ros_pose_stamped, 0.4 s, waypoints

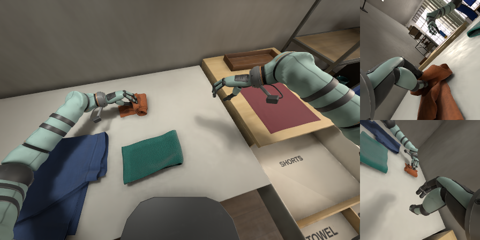R 537 -156 892, 9 25 -96, 31 91 26, 30, tips 12 18 104, 18 61 105, 3 61 105. L 588 214 800, 25 -59 -77, -31 70 -64, 2, tips 12 -28 105, 18 -44 106, 3 -43 108. Base. Head 0 42. Camera 213 0 1233, 54 0 -84, 0 -100 0
right_pose: {position: {x: 0.5366, y: -0.1560, z: 0.8922}, orientation: {x: 0.164, y: 0.977, z: 0.131, w: 0.022}}
right_gripper: {position: 0.0299}
right_thumb: {thumb_x: 0.0125, thumb_y: 0.0182, thumb_z: 0.1044}
right_index: {index_x: 0.0181, index_y: 0.0606, index_z: 0.1052}
right_middle: {middle_x: 0.0033, middle_y: 0.0609, middle_z: 0.1054}
left_pose: {position: {x: 0.5885, y: 0.2139, z: 0.8003}, orientation: {x: -0.193, y: 0.920, z: -0.336, w: 0.068}}
left_gripper: {position: 0.0025}
left_thumb: {thumb_x: 0.0119, thumb_y: -0.0283, thumb_z: 0.1049}
left_index: {index_x: 0.0182, index_y: -0.0436, index_z: 0.1059}
left_middle: {middle_x: 0.0032, middle_y: -0.0432, middle_z: 0.1080}
base: {forward: 0.0000, left: 0.0000, turn_left: 0.000}
head: {pan: -0.001, tilt: 0.732}

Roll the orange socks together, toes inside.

right_gripper: {position: 0.0297}
right_thumb: {thumb_x: 0.0123, thumb_y: 0.0183, thumb_z: 0.1044}
right_middle: {middle_x: 0.0034, middle_y: 0.0608, middle_z: 0.1054}
left_pose: {position: {x: 0.5902, y: 0.2114, z: 0.8019}, orientation: {x: -0.193, y: 0.919, z: -0.336, w: 0.068}}
left_gripper: {position: 0.0141}
left_thumb: {thumb_x: 0.0129, thumb_y: -0.0163, thumb_z: 0.1049}
left_index: {index_x: 0.0180, index_y: -0.0637, index_z: 0.1070}
left_middle: {middle_x: 0.0034, middle_y: -0.0624, middle_z: 0.1060}
base: {forward: 0.0000, left: -0.0001, turn_left: 0.000}
